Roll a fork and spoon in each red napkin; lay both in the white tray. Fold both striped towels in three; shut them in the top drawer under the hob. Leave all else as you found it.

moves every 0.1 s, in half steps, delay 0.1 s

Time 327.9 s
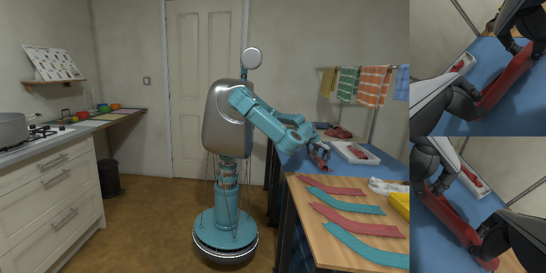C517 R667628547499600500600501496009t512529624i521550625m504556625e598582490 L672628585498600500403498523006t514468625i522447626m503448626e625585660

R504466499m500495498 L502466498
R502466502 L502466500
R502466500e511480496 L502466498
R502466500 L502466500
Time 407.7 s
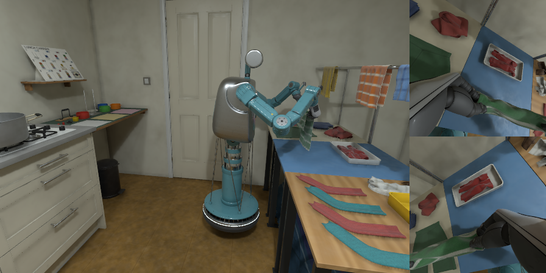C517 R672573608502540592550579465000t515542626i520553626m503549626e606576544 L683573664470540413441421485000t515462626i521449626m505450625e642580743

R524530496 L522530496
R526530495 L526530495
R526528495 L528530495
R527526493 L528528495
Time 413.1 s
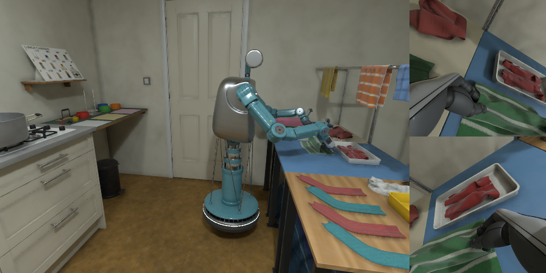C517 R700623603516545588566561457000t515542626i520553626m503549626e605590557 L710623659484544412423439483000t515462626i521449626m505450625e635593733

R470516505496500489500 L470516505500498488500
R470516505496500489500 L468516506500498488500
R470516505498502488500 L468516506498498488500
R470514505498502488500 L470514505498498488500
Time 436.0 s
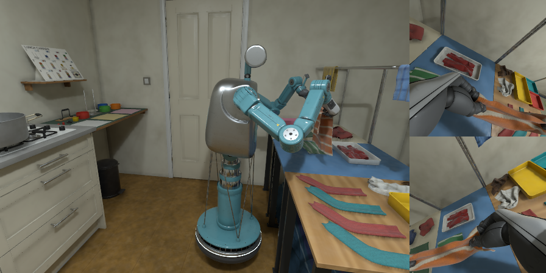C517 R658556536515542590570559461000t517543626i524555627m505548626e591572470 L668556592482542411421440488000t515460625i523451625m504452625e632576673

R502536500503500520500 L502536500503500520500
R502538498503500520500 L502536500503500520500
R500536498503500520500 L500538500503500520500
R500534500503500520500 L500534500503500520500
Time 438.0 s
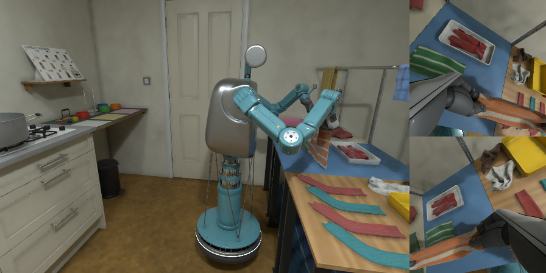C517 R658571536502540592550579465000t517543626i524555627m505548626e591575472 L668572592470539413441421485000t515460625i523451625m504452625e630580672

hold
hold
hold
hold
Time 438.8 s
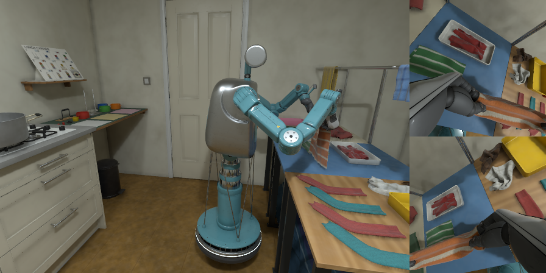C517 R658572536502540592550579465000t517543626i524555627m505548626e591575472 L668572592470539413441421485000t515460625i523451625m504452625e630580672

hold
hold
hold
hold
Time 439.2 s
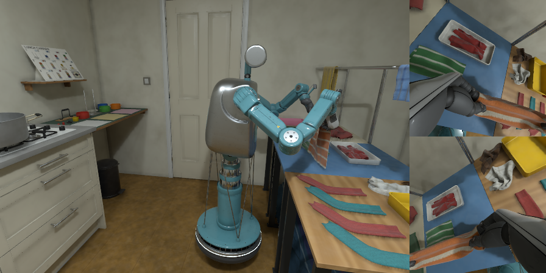C517 R658572536502540592550579465000t517543626i524555627m505548626e591575472 L668572592470539413441421485000t515460625i523451625m504452625e630580672

hold
R502506500 L502504500
R506512499 L506510499
R512518498 L512518498
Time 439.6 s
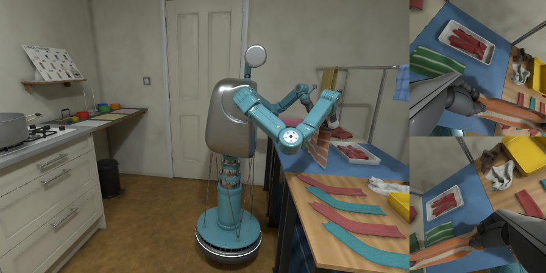C517 R658572536502540592550579465000t517543626i524555627m505548626e591575472 L668572592470539413441421485000t515460625i523451625m504452625e630580672

R516522497 L516524497
R520526497 L520526497
R522528496 L522528496
R526528495 L524528496
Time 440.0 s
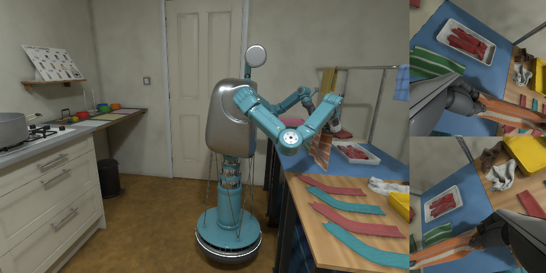C517 R662577535502540592550579465000t517543626i524555627m505548626e591577474 L672577591470539413441421485000t515460625i523451625m504452625e629582671

R526526495 L526526495
R528524495 L528526495
R528524495 L528524495
R528524495 L528524495
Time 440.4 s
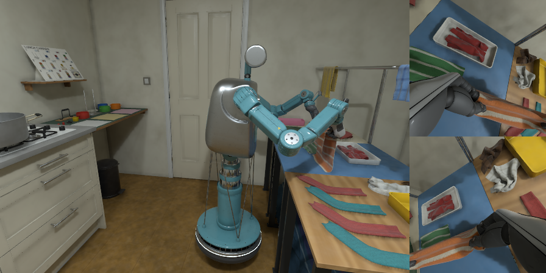C517 R667583534502540592550579465000t517543626i524555627m505548626e593578476 L677583590470539413441421485000t515460625i523451625m504452625e629583669

R528524495 L530522495
R530522495 L530522495
R529522493 L530522495
R530522495 L530522495
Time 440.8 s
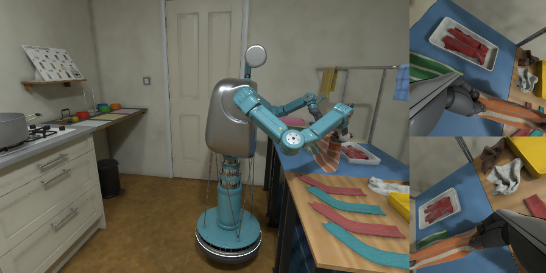C517 R674588533502540592550579465000t517543626i524555627m505548626e595579478 L683588589470539413441421485000t515460625i523451625m504452625e630583667

R530522495 L530522495
R530522495 L530522495
R530522495 L530522495
R530522495 L530522495
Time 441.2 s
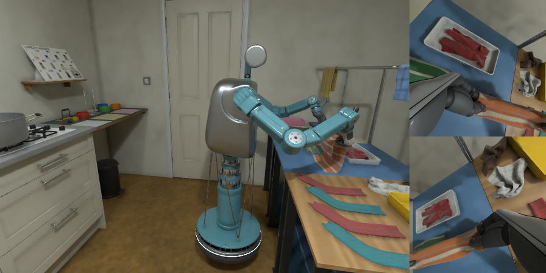C517 R680592532502540592550579465000t517543626i524555627m505548626e598579481 L690593588470539413441421485000t515460625i523451625m504452625e632582664

R530522495 L530522495
R530522495 L530522495
R532520494 L530520495
R532520494 L530520495
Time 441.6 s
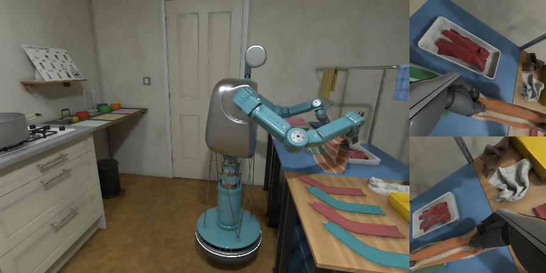C517 R686597531502540592550579465000t517543626i524555627m505548626e602578484 L696597586470539413441421485000t515460625i523451625m504452625e634581660

R530520495 L530522495
R530520495 L532520494
R532520494 L532520494
R530520495 L528518495
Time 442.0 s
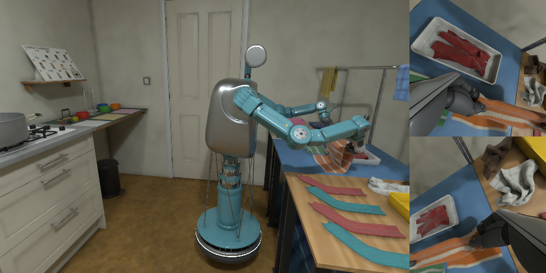C517 R693601530502539592550579465000t517543626i524555627m505548626e606576488 L703602585470539413441421485000t515460625i523451625m504452625e636578655

R526516495 L526516495
R519512495 L520512497
R514508498 L514510498
L508504499
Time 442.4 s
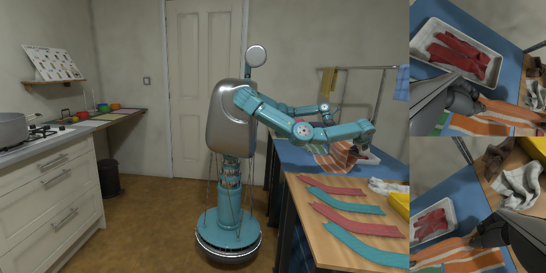C517 R697604529502540592550579465000t517543626i524555627m505548626e610573493 L707605585470539413441421485000t515460625i523451625m504452625e639575650

hold
R500500500
hold
hold
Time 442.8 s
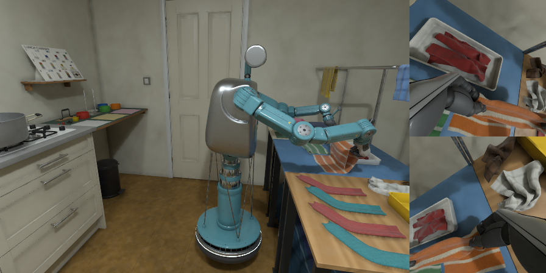C517 R698605528502540592550579465000t517543626i524555627m505548626e611573493 L708605584470539413441421485000t515460625i523451625m504452625e639575649

hold
hold
R506500499 L506502499
R514502498 L512504498
R522504496 L522504496
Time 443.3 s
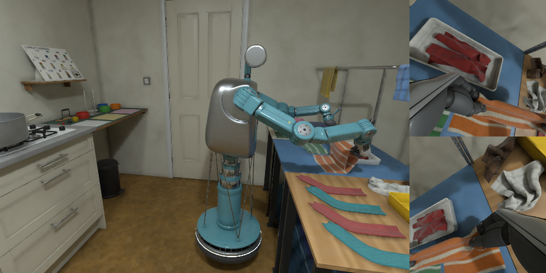C517 R699605528502540592550579465000t517543626i524555627m505548626e611573494 L709605584470539413441421485000t515460625i523451625m504452625e640574649

R525508494 L526506495
R530512495 L530512495
R528518495 L528518495
R516522497497502496500 L516522497501498496500
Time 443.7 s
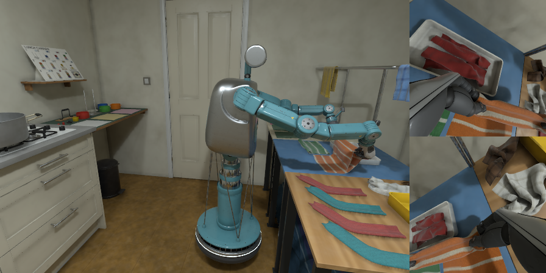C517 R705607527502539592550579465000t517543626i524555627m505548626e617567499 L714607583470539413441421485000t515460625i523451625m504452625e643568643

R500524500495504493500 L500524500503498491500
R486528500494504491500 L487528504504496489500
R480526503494504489500 L480526503502496487500
R476526504494504489500 L476526504502496487500
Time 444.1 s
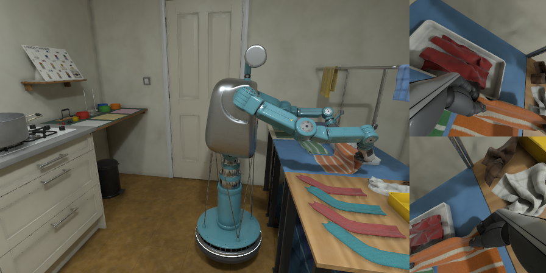C517 R704613527506542590554575461000t517543626i524555627m505548626e616570499 L714613583474542413436425482000t515460625i523451625m504452625e641571643

R476522504496502489500 L476522504500498488500
R476522502496502489500 L474520505500498488500
R474520505496504489500 L474520505500496488500
R472520505496504489500e457532473 L472522505500496486500e468536536
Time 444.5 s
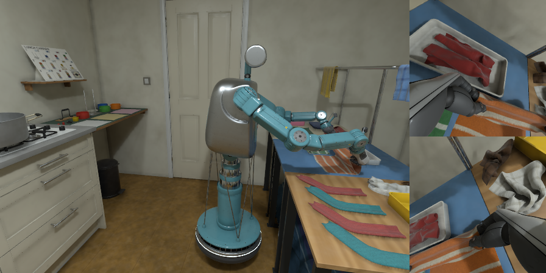C517 R699617528512545589559569457000t517543626i524555627m505548626e607580494 L709618584480545413430431481000t515460625i523451625m504452625e635582650

R470520505496502489500 L472520505500498486500
R470518505496502487500 L470520505500498488500
R470518505496502487500 L470518505500498488500
R470518505494502489500 L468516506502498487500
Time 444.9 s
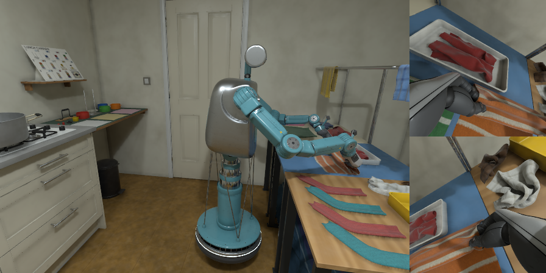C517 R693622529518547587564561454000t517543626i524555627m505548626e597587489 L703622585486547413424438479000t515460625i523452625m504452625e628589658

R470518505494502489500 L470516505502496487500
R469516508494502489500 L470516505502498487500
R468514506494502489500 L470516505502498487500
R468514506494502489500 L468514506502498487500
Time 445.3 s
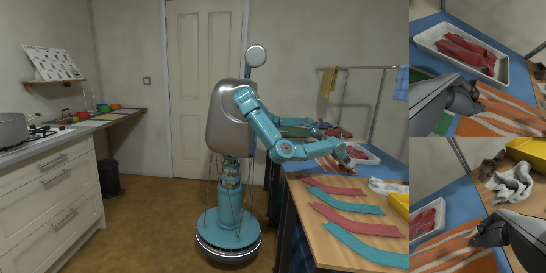C517 R687625530523549584568554450000t517543626i524555627m505548626e589592486 L697625586493549413419446477000t514460625i523452625m504452625e620595663

R468514506494502489500 L468514506502498487500
R468514506494502489500 L468514506502498487500
R468514506494502489500 L468514506502498487500
R470512505494502491500 L468512506502498487500
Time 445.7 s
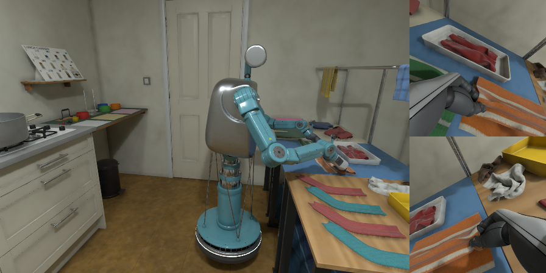C517 R681628532529551581571545446000t517543626i524555627m505548626e580596484 L691628587499551414415454475000t514460625i523452625m504452625e613599667

R472510505494502491500 L472510505502498489500
R478508504497502492500 L478508504501498492500
R484506503497500494500 L484506503501500496500
hold
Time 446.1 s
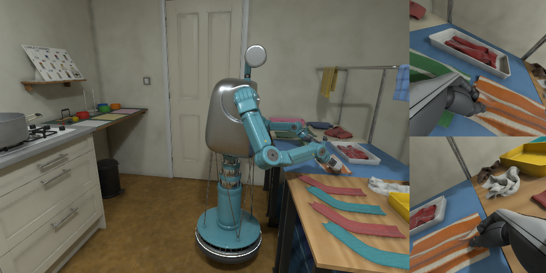C517 R676630532533552579573539444000t517543626i524555627m505548626e573598484 L686630588503551414412461473000t514460625i523452625m504452625e606602670

hold
R500500500
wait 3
R497500496t500521492i496486494m499495497 L497500505t503480493i497510496m501504498
R492500491t499508496i497495497m499503498 L495500509t502492496i499500499m500496499
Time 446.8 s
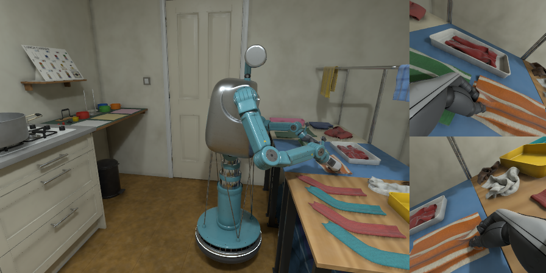C517 R675630533533552579574538444000t517543626i524555627m505548626e572599484 L685631589503552415412461473000t514460625i523452625m504452625e605602670

R491500485t499493499i498505499m499513501 L497498517t501505499i499492500m500488500
R490498479t499488499i500508499m500516501 L500496524t502510499i500484501m500487500
R491494473t498487498i500510499m500514500 L501494530t502510499i499484499m501487500
R490490475t499491499i500506500m500506499e490484475 L499490527500500498500t501507500m500494500
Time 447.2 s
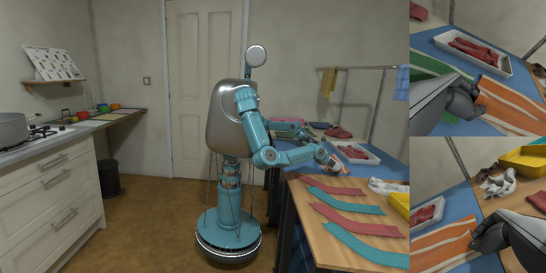C517 R673630529533552579574538444009t516536625i521560625m504561626e570598482 L684630592503552415412461473009t515466624i521443625m504441625e604602672

R492486475t500496500m500501500 L498486525i500497500
R492484477m500499500 L498484523t500500501e501486526
R491482481i500499500 L498482521
R487480486t500501500 L495480519t500499500
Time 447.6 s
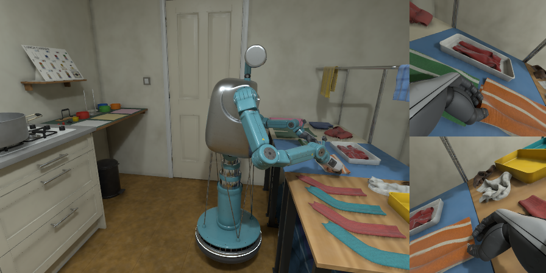C517 R671627524533552579574538444020t515529624i521564625m504564625e568595477 L684627597504552415412462473019t515470624i521436625m504437625e603600678

R488476488 L493478516
R488476490 L494476513
R490474492 L494474513
R491474494 L494474511
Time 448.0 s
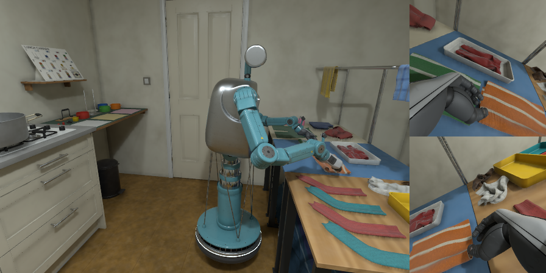C517 R669622522533552579573538444018t515530624i521563625m504564625e566592474 L683622601504552415412462473018t515469624i521436625m504437625e603597682

R491474495 L494474509
R491474495 L493474507
R491474497 L493476505
R492476499 L494478503
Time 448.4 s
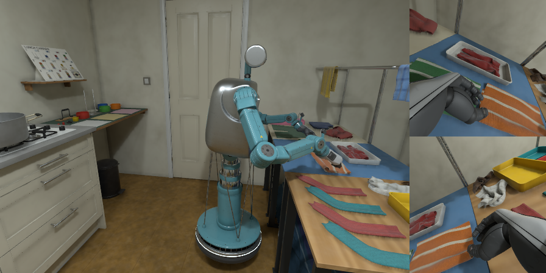C517 R667616521533552579573538444018t515530624i521563625m504564625e564590471 L681617603504552415411462473018t515469624i521436625m504437625e603596684

R494482501 L496482503
R496488501 L498486500
R500494500 L498494500
hold
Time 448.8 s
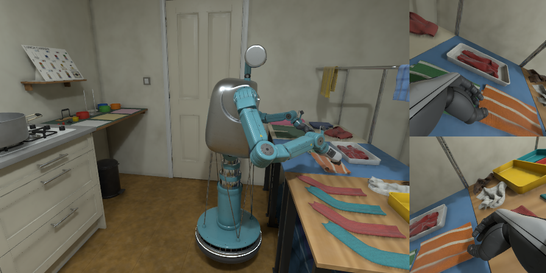C517 R666613521533552579573538444018t515530624i521563625m504564625e564589470 L680613603504552415412462473018t515469624i521436625m504437625e603595686

hold
R500500500
hold
E494499
E476495
E448488
E416481
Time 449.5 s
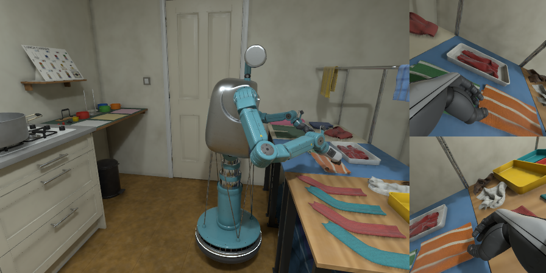C517 R666613521533552579574538444018t515530624i521563625m504564625e564589470 L680613603504552415412462473018t515469624i521436625m504437625e603595686

E388474
E365469
E350465
E344463
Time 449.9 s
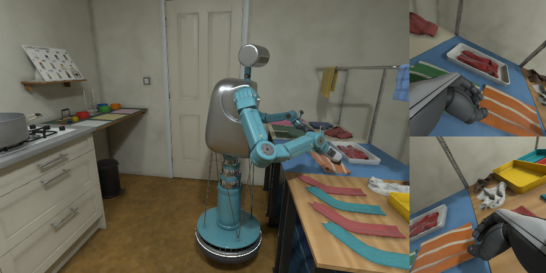C517 R666613521533552579574538444018t515530624i521563625m504564625e564589470 L680613603504552415412462473018t515469624i521436625m504437625e603595686

E346464
E358467
E378472
E405478
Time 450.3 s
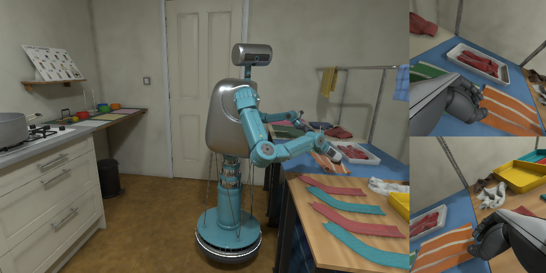C517 R666613521533552579574538444018t515530624i521563625m504564625e564589470 L680613603504552415412462473018t515469624i521436625m504437625e603595686

E437485
hold
hold
hold
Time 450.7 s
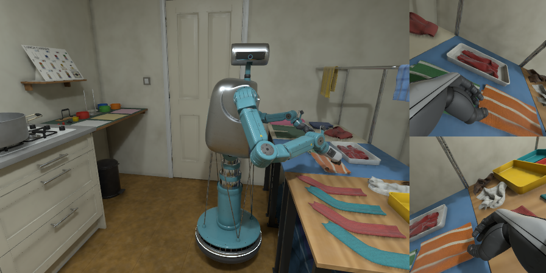C517 R666613521533552579574538444018t515530624i521563625m504564625e564589470 L680613603504552415412462473018t515469624i521436625m504437625e603595686

hold
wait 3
B500500499
B500500497
B500499493
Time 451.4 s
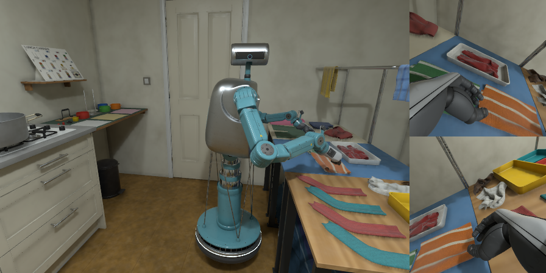C517 R666613521533552579573538444018t515530624i521563625m504564625e564589470 L680613603504552415411462473018t515469624i521436625m504437625e603595686

B500498489
B500497485
B500497481
B500496478
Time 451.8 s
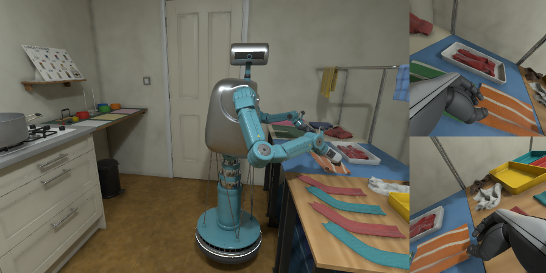C517 R663613516536552578572538442018t515530624i521563625m504564625e560589469 L681613598501552414411462476018t515469624i521436625m504437625e606595683

B500496475
B500495471
B500494467
B500494464
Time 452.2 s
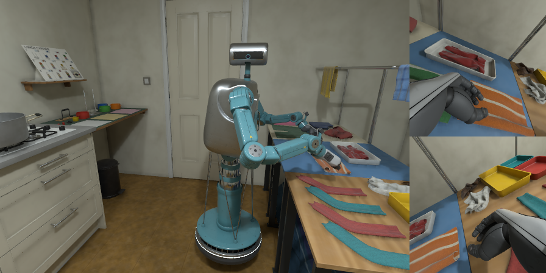C517 R657613505542552575567538436018t515530624i521563625m504564625e550589466 L681613585494552415409462483018t515469624i521436625m504437625e613595676

B499494460
B499493457
B500492454
B500491451
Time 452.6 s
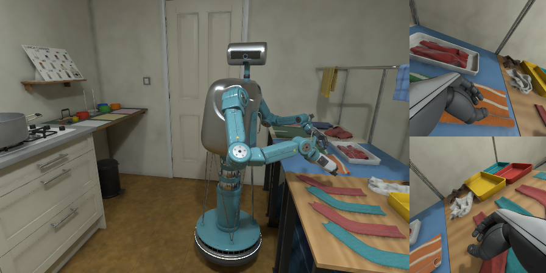C517 R645613489550552569559538428018t515530624i521563625m504564625e534589463 L678613566484552416408462494018t515469624i521436625m504437625e622595664

B500491448
B499491445
B499490442
B499490439
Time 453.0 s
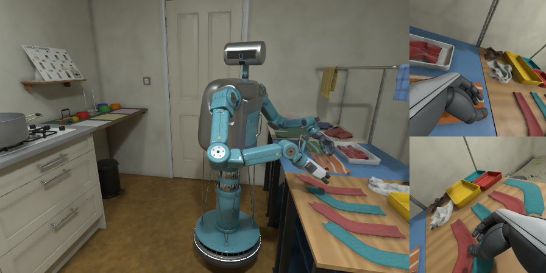C517 R630613473560552561548538421018t515530624i521563625m504564625e513589463 L673613544472552419408462507018t515469624i521436625m504437625e633595647

B500490437
B500489434
B499488432
B499488430
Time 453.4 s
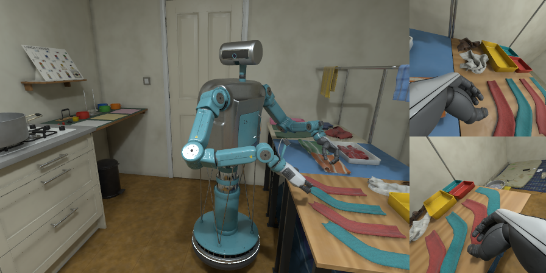C517 R601613452571552547530538412018t515530624i521563625m504564625e488589467 L659613512455552427412462527018t515469624i521436625m504437625e641595624

B499488428
B499488426
B499487424
B499487422
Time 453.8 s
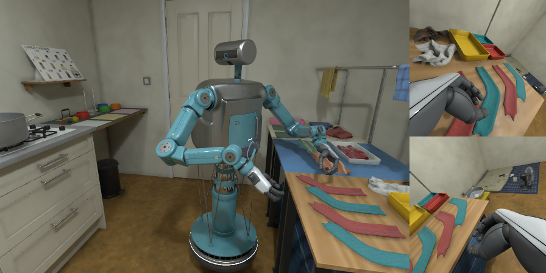C517 R568613438580552530510538408018t515530624i521563625m504564625e461589477 L638613483440552439420462546018t515469624i521436625m504437625e645595596

B499486420
B499486419
B499486419
B499486418
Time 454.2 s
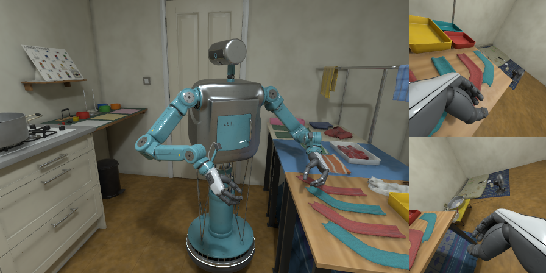C517 R528613431585552509487538409018t515530624i521563625m504564625e434589495 L607613458427552455434462564018t515469624i521436625m504437625e642595565

B499486416
B499486415
B499486415
B499486415
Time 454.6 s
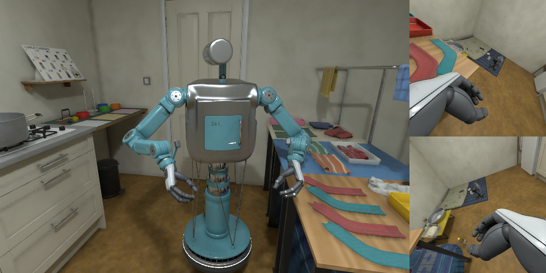C517 R486613434584552487463538415018t515530624i521563625m504564625e412589521 L569613440418552476453462579018t515469624i521436625m504437625e631595535

B499486415
B499485414
B499485414
B499486415
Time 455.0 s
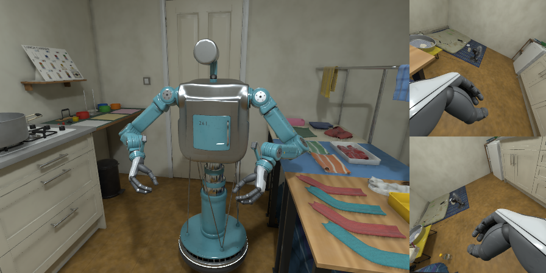C517 R445613449578552465442538428018t515530624i521563625m504564625e397589552 L527613432414552498475462589018t515469624i521436625m504437625e612595507

B498486415
B498486416
B499486417
B500486418
